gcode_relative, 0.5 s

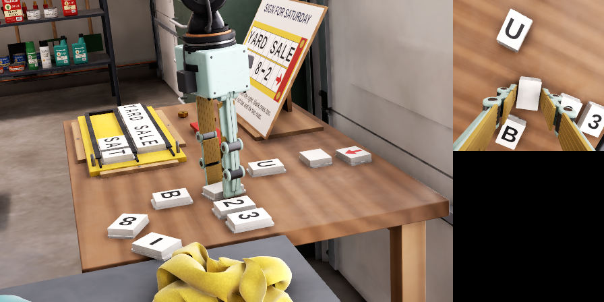R 838 -191 29, 0 0 -100, 28 -96 0, 52. Camera 587 -1341 456, 21 93 -30, 96 -25 -9

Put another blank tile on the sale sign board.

G91 G1 X0.0 Y-0.1 Z0.7 A0.0 B0.0 C0.0 S33.8
